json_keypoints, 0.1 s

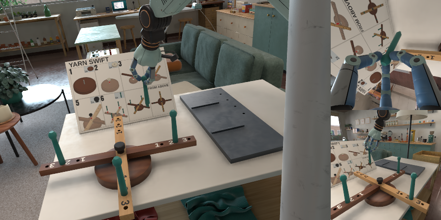R 644 278 213, 43 18 -89, -70 69 -19, 17, tips 0 -17 146, 15 8 146, -14 8 146. Base. Camera -224 371 531, 87 -16 -47, -23 -97 -9
{"arm": {"points": [592.9, 256.3, 319.6, 656.9, 265.3, 216.9, 631.1, 290.8, 209.7], "thumb": [0.0, -16.7, 145.7], "index": [14.7, 8.4, 145.8], "middle": [-13.6, 8.0, 145.8]}, "base": [0.0, 0.0, 0.000]}

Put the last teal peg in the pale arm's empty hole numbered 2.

{"arm": {"points": [576.4, 299.9, 317.8, 633.5, 318.5, 213.3, 616.8, 332.9, 209.2], "thumb": [0.0, -5.7, 140.9], "index": [0.4, 0.2, 138.1], "middle": [0.7, -0.4, 137.4]}}
